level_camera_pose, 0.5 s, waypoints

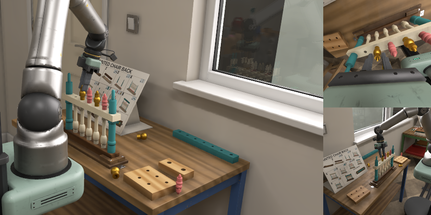R -280 411 1471, -23 97 -13, 49 0 -87, 26. Base. Camera 657, 2 31 95, 100 -7 0
R430603618477597487549500413026 B500500500

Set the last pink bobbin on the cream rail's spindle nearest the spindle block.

R438595617478597488550500414029
